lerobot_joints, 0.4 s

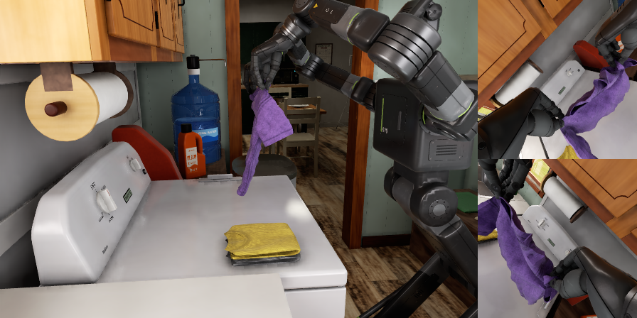R joints 120 48 -85 105 88 -77 42, 474 -152 1250, 9 3 -100, 94 34 10, 0, tips 16 39 124, 22 53 126, 3 49 124, -12 47 121, -27 49 110. L joints 124 32 -84 97 89 -80 49, 473 62 1290, 9 -3 -100, -94 34 -10, 0, tips 14 -41 125, 21 -52 126, 2 -49 126, -12 -47 122, -28 -49 109. Torso joints 331. Base. Camera 593 1048 1353, -4 -96 -26, -100 5 -2
{"right_j1.pos": 119.7, "right_j2.pos": 47.6, "right_j3.pos": -85.0, "right_j4.pos": 105.3, "right_j5.pos": 88.5, "right_j6.pos": -77.2, "right_j7.pos": 41.6, "right_grip.pos": 0, "right_thumb_x.pos": 15.9, "right_thumb_y.pos": 39.3, "right_thumb_z.pos": 124.3, "right_index_x.pos": 22.4, "right_index_y.pos": 52.6, "right_index_z.pos": 126.3, "right_middle_x.pos": 3.2, "right_middle_y.pos": 49.4, "right_middle_z.pos": 124.4, "right_ring_x.pos": -12.3, "right_ring_y.pos": 46.8, "right_ring_z.pos": 121.3, "right_little_x.pos": -27.3, "right_little_y.pos": 48.6, "right_little_z.pos": 109.5, "left_j1.pos": 124.1, "left_j2.pos": 32.3, "left_j3.pos": -84.5, "left_j4.pos": 96.9, "left_j5.pos": 89.5, "left_j6.pos": -80.2, "left_j7.pos": 48.7, "left_grip.pos": 0, "left_thumb_x.pos": 14.4, "left_thumb_y.pos": -41.3, "left_thumb_z.pos": 124.7, "left_index_x.pos": 21.4, "left_index_y.pos": -51.9, "left_index_z.pos": 126.1, "left_middle_x.pos": 1.8, "left_middle_y.pos": -48.6, "left_middle_z.pos": 125.6, "left_ring_x.pos": -12.4, "left_ring_y.pos": -47.1, "left_ring_z.pos": 121.9, "left_little_x.pos": -27.7, "left_little_y.pos": -49.1, "left_little_z.pos": 109.4, "t1.pos": 330.5, "forward.pos": 0.0, "left.pos": 0.0, "turn_left.pos": 0.0}

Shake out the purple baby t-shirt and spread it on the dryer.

{"right_j1.pos": 123.0, "right_j2.pos": 37.7, "right_j3.pos": -81.8, "right_j4.pos": 83.6, "right_j5.pos": 92.5, "right_j6.pos": -82.7, "right_j7.pos": 29.7, "right_grip.pos": 0, "right_thumb_x.pos": 20.3, "right_thumb_y.pos": 74.7, "right_thumb_z.pos": 105.3, "right_index_x.pos": 18.6, "right_index_y.pos": 30.3, "right_index_z.pos": 115.9, "right_middle_x.pos": 4.7, "right_middle_y.pos": 40.8, "right_middle_z.pos": 119.6, "right_ring_x.pos": -12.3, "right_ring_y.pos": 46.7, "right_ring_z.pos": 121.2, "right_little_x.pos": -27.2, "right_little_y.pos": 48.6, "right_little_z.pos": 109.5, "left_j1.pos": 127.0, "left_j2.pos": 23.0, "left_j3.pos": -81.5, "left_j4.pos": 72.8, "left_j5.pos": 92.6, "left_j6.pos": -85.1, "left_j7.pos": 34.1, "left_grip.pos": 0, "left_thumb_x.pos": 19.7, "left_thumb_y.pos": -78.3, "left_thumb_z.pos": 104.5, "left_index_x.pos": 18.8, "left_index_y.pos": -29.2, "left_index_z.pos": 114.9, "left_middle_x.pos": 5.0, "left_middle_y.pos": -37.8, "left_middle_z.pos": 119.4, "left_ring_x.pos": -12.4, "left_ring_y.pos": -47.2, "left_ring_z.pos": 122.0, "left_little_x.pos": -27.7, "left_little_y.pos": -49.0, "left_little_z.pos": 109.4, "t1.pos": 330.8, "forward.pos": 0.0, "left.pos": 0.0, "turn_left.pos": 0.0}
